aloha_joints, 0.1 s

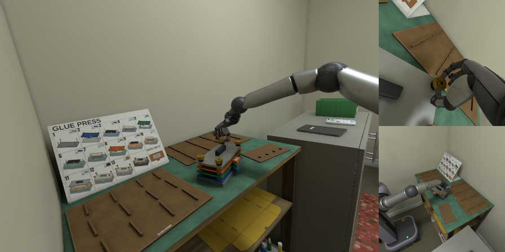R joints 123 22 36 68 -68 -38 39, 672 -150 89, 0 0 -100, 100 -3 0, 12, tips 12 22 91, 16 55 92, 6 37 53, -9 36 47. Torso joints 628. Base. Camera 155 427 366, 77 -59 -24, -62 -78 -10
[2.146, 0.388, 0.622, 1.193, -1.185, -0.667, 0.680, 0.14, 0.012, 0.022, 0.091, 0.016, 0.055, 0.092, 0.006, 0.037, 0.053, -0.009, 0.036, 0.047, 0.628, 0.000, 0.000, 0.000]

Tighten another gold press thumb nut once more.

[2.165, 0.350, 0.578, 1.202, -1.202, -0.680, 0.810, 0.00, 0.019, 0.042, 0.080, 0.018, 0.036, 0.080, 0.006, 0.037, 0.053, -0.009, 0.036, 0.048, 0.628, 0.000, 0.000, 0.000]
